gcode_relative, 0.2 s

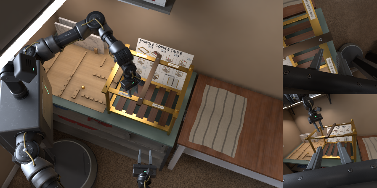R 580 -278 483, 22 97 -14, 97 -23 -1, 40. L 581 100 428, 12 -25 -96, -88 -47 1, 35. Base. Camera 413 -685 1849, 13 47 -87, 98 -17 5

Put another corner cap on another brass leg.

G4 P0
